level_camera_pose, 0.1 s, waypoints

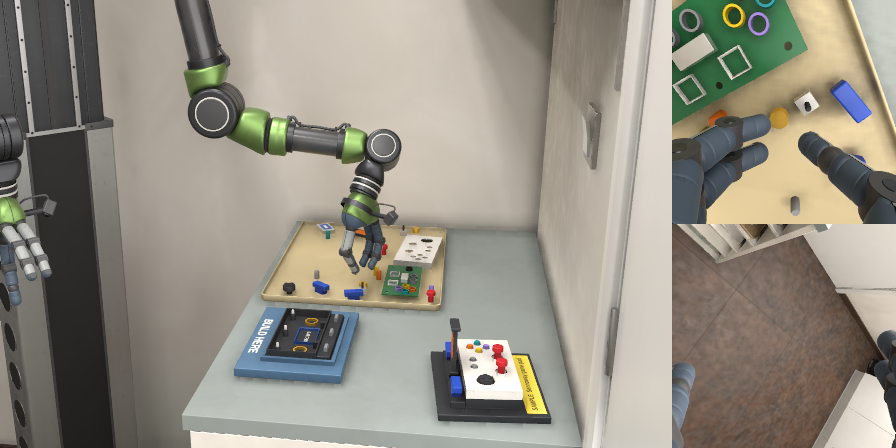R -492 530 1269, 37 82 -45, 52 -58 -63, 126, tips 0 -75 146, 12 74 147, -12 74 147. L 53 644 1649, 2 100 3, -67 4 -74, 20, tips 0 19 146, 12 -18 146, -12 -18 146. Base. Camera 1534, 0 32 95, 100 0 0
R377633567537582455552442437126t500500500i500500500m500500500 L513661662502600503433504426020t500500500i500500500m500500500 B500500500

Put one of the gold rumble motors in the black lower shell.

L513663664502600502435503424020t500501499 B501500500
